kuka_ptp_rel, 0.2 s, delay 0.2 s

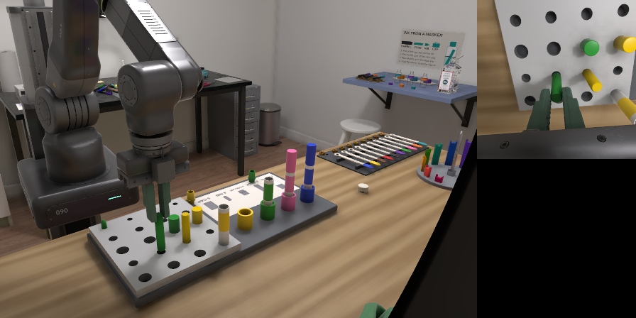R joints -14 33 95 0 52 10, 509 42 119, 0 0 -100, -6 100 0, 14. Torso joints 436. Camera 1061 -174 464, -75 53 -39, 57 82 1

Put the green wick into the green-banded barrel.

PTP_REL {A1 -2.90, A2 -2.11, A3 -2.31, A4 -0.01, A5 4.41, A6 2.92}
GRIP(12.3)
